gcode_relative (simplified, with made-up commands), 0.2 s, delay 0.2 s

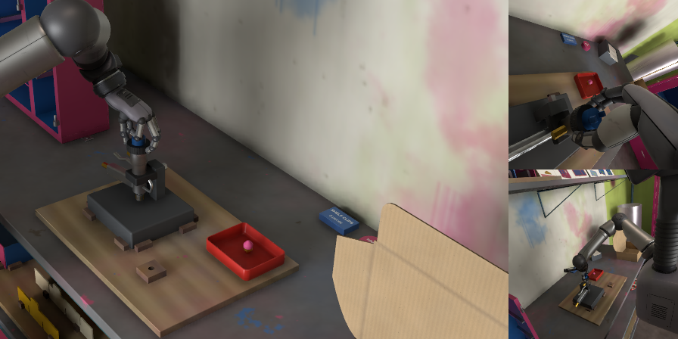R 491 -137 190, -1 0 -100, 43 -90 -1, 38, tips 13 14 104, 20 65 105, 5 65 105, -9 35 48. Base. Camera -291 -1358 1003, 57 64 -51, 76 -64 4

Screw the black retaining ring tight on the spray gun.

G91 G1 X0.0 Y0.0 Z0.0 A-0.1 B-0.3 C-22.2 S22.9
M100 (thumb) 0.0 2.7 -0.5
M100 (index) -0.1 -1.3 -0.5
M100 (middle) 0.0 -1.4 -0.5
M100 (ring) 0.0 1.0 -0.6
